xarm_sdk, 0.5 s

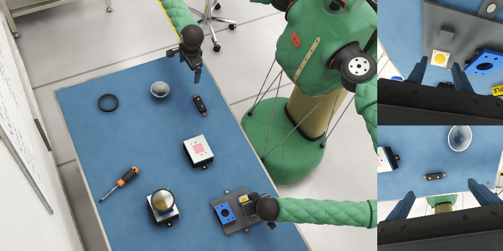R 630 -121 248, 0 0 -100, 0 -100 0, 110. L 661 420 49, -6 -48 -87, 99 -10 -1, 51. Base. Camera 1253 829 1766, -28 -41 -87, -87 49 5
right.set_servo_cartesian([630.4, -120.6, 247.8, 179.9, 0.1, 0.0])
right.set_gripper_position(850)
left.set_servo_cartesian([660.6, 419.9, 49.3, -179.4, 29.2, 84.5])
left.set_gripper_position(391)
base.move(0.0, 0.0, 0.0)

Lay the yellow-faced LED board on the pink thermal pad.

right.set_servo_cartesian([630.3, -120.6, 247.9, 179.8, 0.1, 0.0])
left.set_servo_cartesian([658.8, 410.4, 33.9, -179.4, 29.2, 84.7])
